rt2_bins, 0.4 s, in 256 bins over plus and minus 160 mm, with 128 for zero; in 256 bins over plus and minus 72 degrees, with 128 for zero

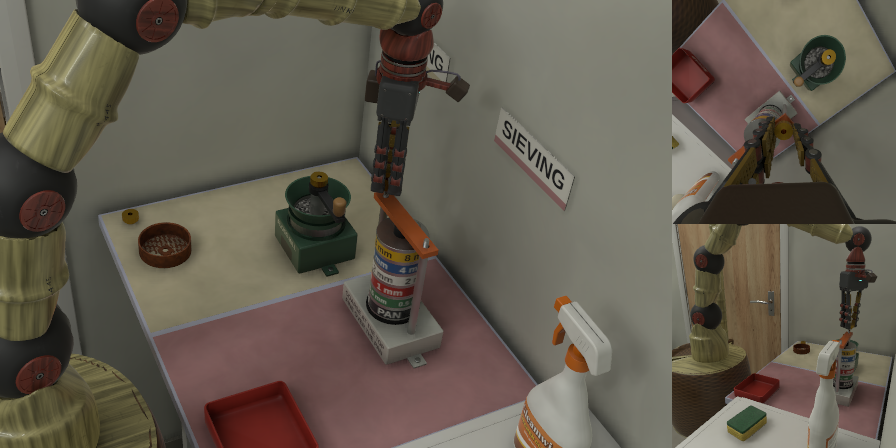R 614 77 260, -1 0 -100, 67 74 -1, 27. Camera -75 -809 1088, 43 64 -64, 86 -51 7

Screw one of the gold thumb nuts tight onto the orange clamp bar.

0 128 129 122 128 127 156 213
